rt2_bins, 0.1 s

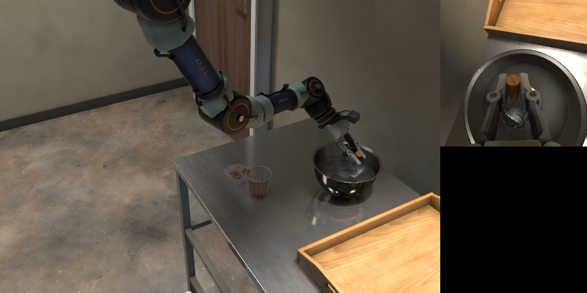R -78 -534 137, -61 -32 -72, -25 94 -21, 15. Base. Camera -741 319 896, 70 -43 -57, -54 -84 -3

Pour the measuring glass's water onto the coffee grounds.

0 126 128 131 127 115 128 254 128 128 128
